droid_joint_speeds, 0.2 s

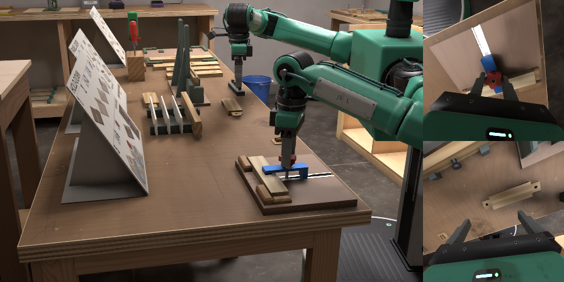R joints 103 28 -83 102 104 -101 75, 534 -75 126, 0 0 -100, 0 -100 0, 110. L joints 78 85 -60 119 98 -105 -164, 431 464 71, 1 -1 -100, 32 95 0, 38. Torso joints 397. Base. Camera 578 1480 503, 3 -93 -36, -100 -3 -1

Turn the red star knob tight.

[0.00, 0.00, 0.00, 0.00, 0.00, 0.00, 0.00, 0.00, -0.01, -0.01, 0.01, 0.00, -0.01, -0.02, -0.13, 0.70, 0.000, 0.000, 0.000, 0.00]
